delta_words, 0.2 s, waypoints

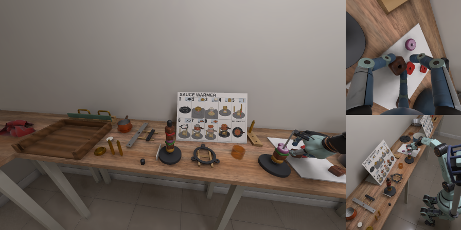R 605 416 416, 13 77 62, 93 -32 21, 36, tips 0 -28 146, 21 12 145, -23 14 146. Base. Camera 478, 0 47 88, 100 0 0

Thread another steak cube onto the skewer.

R left 1 up 33 near 1 tipaway 0 close 15t500503499i500500500m502496499 B500500500
